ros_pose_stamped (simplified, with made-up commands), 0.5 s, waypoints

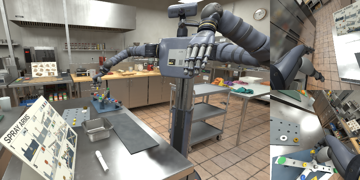R 313 -607 1087, 0 0 -100, 39 -92 0, 4, tips 15 33 124, 17 58 126, 7 45 63, -10 43 56, -22 42 51. L 563 237 1328, 0 0 -100, -100 0 0, 96, tips 15 12 123, 21 -106 124, 4 -106 125, -13 -107 122, -28 -104 102. Base. Camera 1100 383 1392, -77 -58 -26, -60 80 1
right_pose: {position: {x: 0.3129, y: -0.6071, z: 1.0869}, orientation: {x: -0.980, y: -0.200, z: 0.000, w: 0.000}}
right_gripper: {position: 0.0036}
right_thumb: {thumb_x: 0.0151, thumb_y: 0.0332, thumb_z: 0.1242}
right_index: {index_x: 0.0171, index_y: 0.0584, index_z: 0.1259}
right_middle: {middle_x: 0.0068, middle_y: 0.0452, middle_z: 0.0631}
right_ring: {ring_x: -0.0099, ring_y: 0.0434, ring_z: 0.0557}
right_little: {little_x: -0.0219, little_y: 0.0422, little_z: 0.0506}
left_pose: {position: {x: 0.5632, y: 0.2369, z: 1.3280}, orientation: {x: 0.707, y: -0.707, z: 0.000, w: 0.001}}
left_gripper: {position: 0.0960}
left_thumb: {thumb_x: 0.0151, thumb_y: 0.0120, thumb_z: 0.1231}
left_index: {index_x: 0.0211, index_y: -0.1057, index_z: 0.1242}
left_middle: {middle_x: 0.0040, middle_y: -0.1062, middle_z: 0.1253}
left_ring: {ring_x: -0.0125, ring_y: -0.1069, ring_z: 0.1215}
left_little: {little_x: -0.0281, little_y: -0.1044, little_z: 0.1022}
base: {forward: 0.0000, left: 0.0000, turn_left: 0.000}

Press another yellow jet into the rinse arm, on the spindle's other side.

right_pose: {position: {x: 0.2031, y: -0.6274, z: 1.0670}, orientation: {x: -0.997, y: -0.077, z: 0.003, w: 0.004}}
right_gripper: {position: 0.0000}
right_thumb: {thumb_x: 0.0181, thumb_y: 0.0472, thumb_z: 0.1192}
right_index: {index_x: 0.0187, index_y: 0.0435, index_z: 0.1205}
right_middle: {middle_x: 0.0068, middle_y: 0.0453, middle_z: 0.0631}
right_ring: {ring_x: -0.0100, ring_y: 0.0437, ring_z: 0.0555}
right_little: {little_x: -0.0216, little_y: 0.0422, little_z: 0.0505}
left_pose: {position: {x: 0.5633, y: 0.2373, z: 1.3281}, orientation: {x: 0.707, y: -0.707, z: 0.000, w: 0.000}}
base: {forward: -0.0002, left: 0.0000, turn_left: 0.000}
